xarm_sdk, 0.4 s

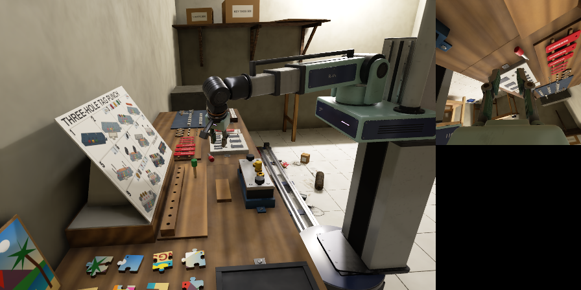R 611 105 106, -3 -45 -89, 87 -45 19, 32. Base. Camera 647 980 443, -3 -93 -37, -100 5 -3
arm.set_servo_cartesian([611.4, 105.2, 105.8, 167.9, 23.9, 57.9])
arm.set_gripper_position(283)
base.move(0.0, 0.0, 0.0)

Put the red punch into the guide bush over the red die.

arm.set_servo_cartesian([635.8, 71.0, 65.5, 173.9, 46.9, 93.1])
base.move(0.0, -0.1, 0.0)
